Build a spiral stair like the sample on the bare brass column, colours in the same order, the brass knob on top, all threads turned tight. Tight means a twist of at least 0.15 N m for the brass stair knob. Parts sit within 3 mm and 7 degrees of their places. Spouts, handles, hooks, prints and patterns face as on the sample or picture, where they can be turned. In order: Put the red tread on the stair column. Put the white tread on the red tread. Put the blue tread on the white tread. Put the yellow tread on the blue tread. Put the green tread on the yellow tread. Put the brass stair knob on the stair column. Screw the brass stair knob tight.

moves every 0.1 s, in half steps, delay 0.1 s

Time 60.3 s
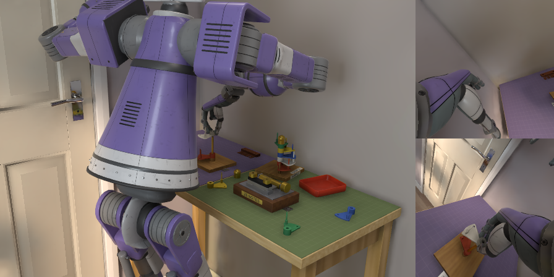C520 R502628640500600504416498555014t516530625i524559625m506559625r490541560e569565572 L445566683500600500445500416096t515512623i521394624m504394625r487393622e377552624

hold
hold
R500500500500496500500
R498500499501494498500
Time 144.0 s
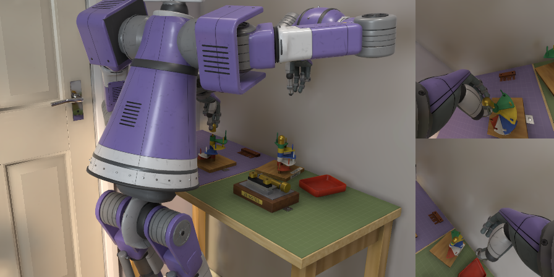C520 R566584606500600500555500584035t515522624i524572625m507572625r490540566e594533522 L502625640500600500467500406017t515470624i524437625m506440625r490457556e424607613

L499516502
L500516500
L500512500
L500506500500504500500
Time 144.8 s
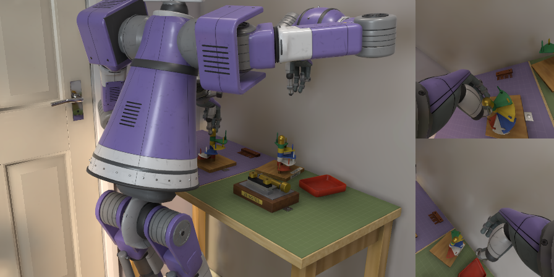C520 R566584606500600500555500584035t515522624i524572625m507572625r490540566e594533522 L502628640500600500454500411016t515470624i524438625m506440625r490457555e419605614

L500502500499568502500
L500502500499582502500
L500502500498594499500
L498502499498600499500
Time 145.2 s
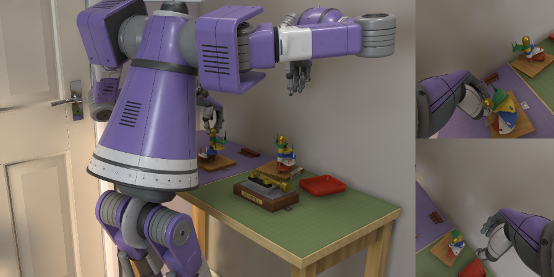C520 R566584606500600500555500584035t515522624i524572625m507572625r490540566e594533522 L502628640499600500412499452016t515470624i524438625m506440625r490457555e407595622

L498502499498602499500
L498502499498602499500
L498502499498602499500
L497502501498600499500
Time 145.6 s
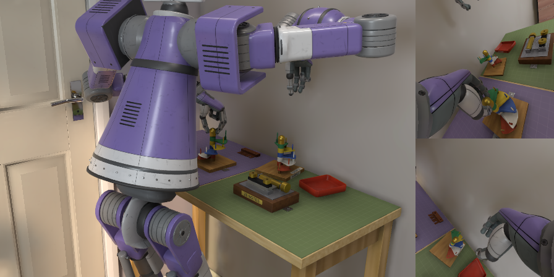C520 R566584606500600500555500584035t515522624i524572625m507572625r490540566e594533522 L502628640499600500401499516016t515469624i524437625m506439625r490457555e408585632

L497502501500602500500
L498502499500602500500
L498502499499602502500
L497502501499600502500
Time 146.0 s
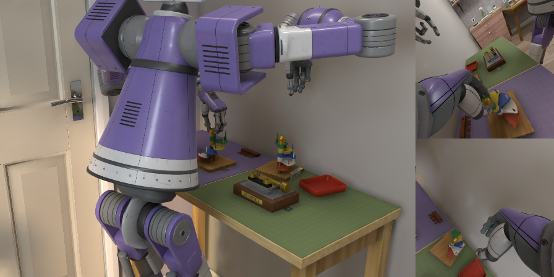C520 R566584606500600500555500584035t515522624i524572625m507572625r490540566e594533522 L502628640501600500439500579016t515469624i524437625m506439625r490457555e424583638

L497502501499602502500
L497502501501600503500e585472518
L497502501502602501500e578446526
L497502501502600501500e571428528
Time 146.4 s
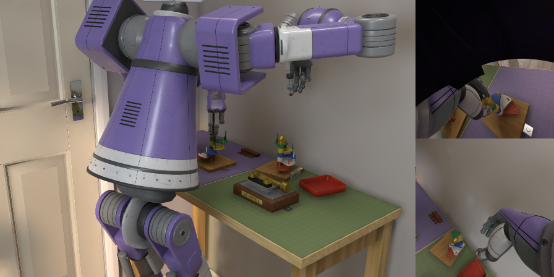C520 R566584606500600500555500584035t515522624i524572625m507572625r490540566e594533522 L502628640500600500511500599016t514469624i524437625m506439625r490457555e442576642

L499502502502602501500e570420523
L499502502502598501500e565422515
L499502504502598501500e559428508
L497502503500590500500e544446501
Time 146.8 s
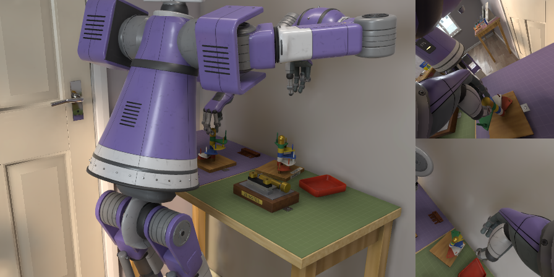C520 R566584606500600500555500584035t515522624i524572625m507572625r490540566e594533522 L502628640500600500582500557016t514469624i524437625m506439625r490457555e456560646

L499502504500578500500e532460499
L499502504502560501500e524466498
L499502502502540501500
L499502502500520500500t504486496
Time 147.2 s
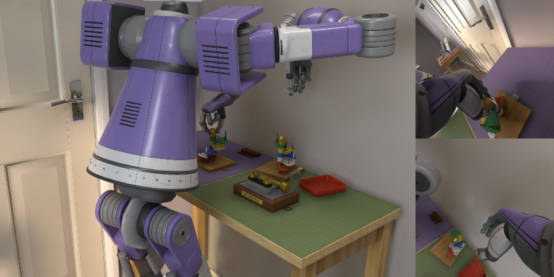C520 R566584606500600500555500584035t515522624i524572625m507572625r490540566e594533522 L502628640500600500599500515016t513470624i524438625m506439625r490457555e462553645

hold
hold
L501502504t503489497i499504499m500505498
L501502504503498499500t501496499i500501499m500502499
L499502504503496499500t500501500i500499500m500499500
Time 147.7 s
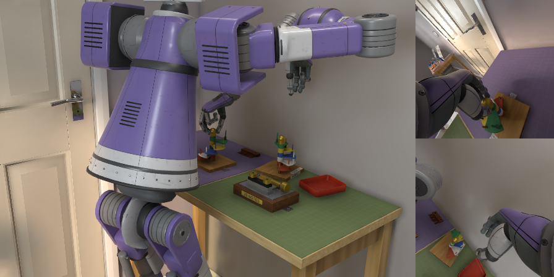C520 R566584606500600500555500584035t515522624i524572625m507572625r490540566e594533522 L502628640499600500599501512017t513470624i523438625m506439625r490457555e462553645

L501502503501494498500t500501500i500499500m500499500
L501502503501490498500t501501500i500498500m500498500
L499502502501484498500t501502500i500497500m500498500
L500502500500476500500t501503500i500497500m500497500
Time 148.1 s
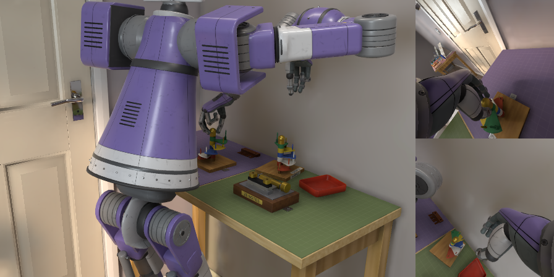C520 R566584606500600500555500584035t515522624i524572625m507572625r490540566e594533522 L502628640500600500598500519022t513473624i524436625m506436625r490457555e461553646

L503502499500468500500t501503500m500497500
L503500499501452498500t501501500m500497500r500501501e488504504
L500500500501434498500i500499500r500501505
L499500502500418500500t501499500r500502508
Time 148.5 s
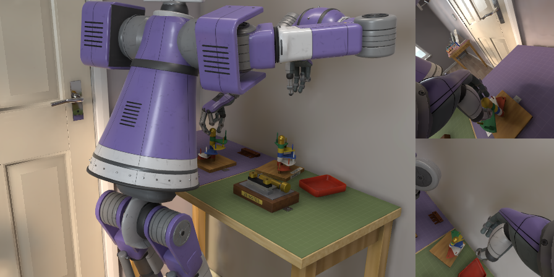C520 R566584606500600500555500584035t515522624i524572625m507572625r490540566e594533522 L502628640500600500581500559027t514475624i524433625m506433625r490458558e458555646

L498500499498408499500m500499500r500502508e456510510
L500500500500404500500r500501505
L500500500500404500500i500499500r500501503
L498502499499402497500e419506511
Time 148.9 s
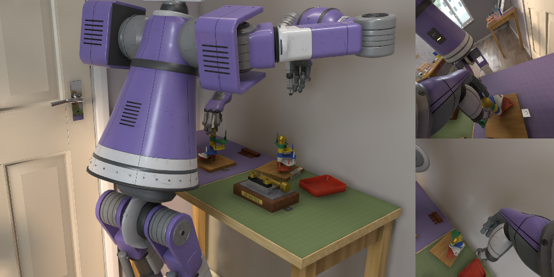C520 R566584606500600500554500584035t515522624i524572625m507572625r490540566e594533522 L502628640499600500521500598027t514474624i524433625m506432625r490460565e447557648

L498500499501404498500
L498498499500402500500
L498498499501402498500e408494497
L500500500501402498500
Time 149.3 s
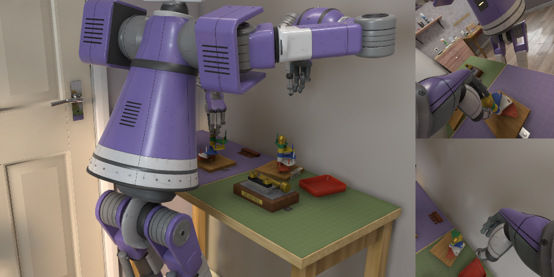C520 R566584606500600500554500584035t515522624i524572625m507572625r490540566e594533522 L502628640499600501457499590027t514474624i524432625m506432625r490460566e428557649

L500500500499406497500e421484491
L499500497499412497500
L499500497501418498500
L499500497500426500500
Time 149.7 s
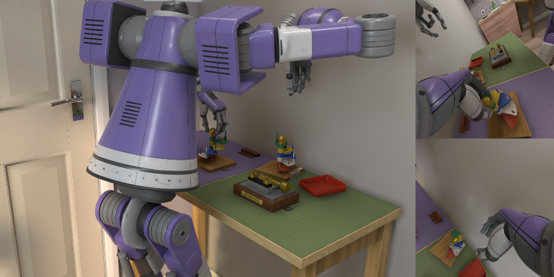C520 R566584606500600500554500584035t515522624i524572625m507572625r490540566e594533522 L502628640499600500410499544027t514474624i524432625m506432625r490460566e413553647

L499500497500430500500
L501500498498434499500
L501500498498434499500
L501500498500426500500
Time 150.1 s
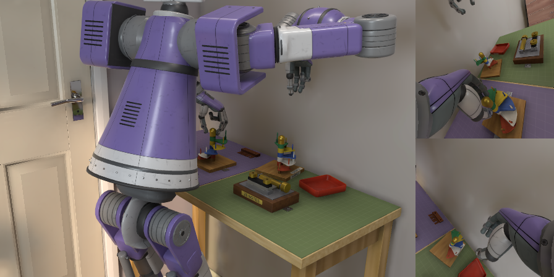C520 R566584606500600500555500584035t515522624i524572625m507572625r490540566e594533522 L501629640499600499401499487027t514474624i524432625m506432625r490460566e408554645

L502500501503420499500
L501498503503412499500
L502498501500404500500
L504500501500402500500
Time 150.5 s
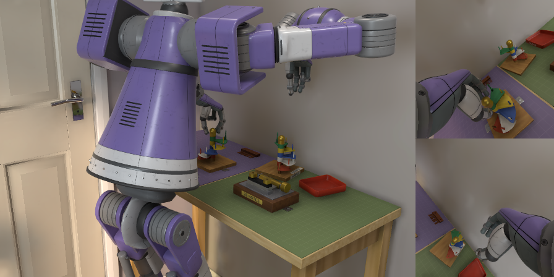C520 R566584606500600500555500584035t515522624i524572625m507572625r490540566e594533522 L502628640500600499424499435027t515474624i524432625m506432625r490460566e411564643

L502502501502400501500e578552501
L500502500502400501500
L500500500501402503500
L500502500499410502500e586546486
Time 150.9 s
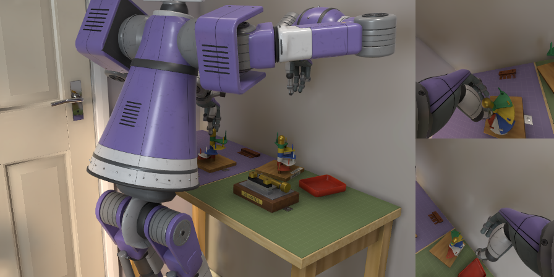C520 R566584606500600500555500584035t515522624i524572625m507572625r490540566e594533522 L502628640501600500489500401027t515474624i524432625m506432625r490460566e428576642

L503502499499416502500e585504501
L501502498499420504500e590448522
L502498501501422504500e588422527
L499500502501434503500e567442515
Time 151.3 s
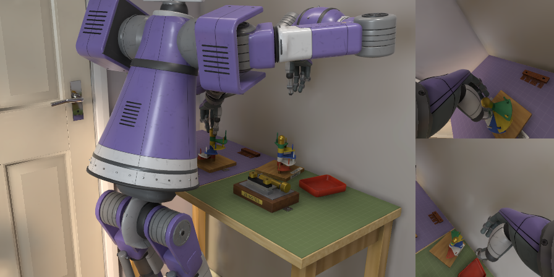C520 R566584606500600500555500584035t515522624i524572625m507572625r490540566e594533522 L502628640501600500547500412027t515474624i524432625m506432625r490460566e446570645

L499498502499452502500e540466506
L498498499499474502500
hold
hold
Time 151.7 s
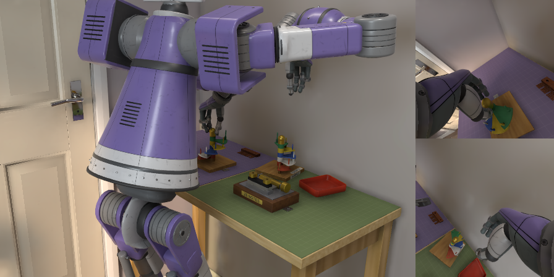C520 R566584606500600500554500584035t515522624i524572625m507572625r490540566e594533522 L502628640500600500566500425027t515474624i524432625m506432625r490460566e451566645

hold
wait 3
Lt500497500i500502500m500503500e503488503
L502500501500502500500t500495500i500504500m500505500
L502500501500504500500e504482506
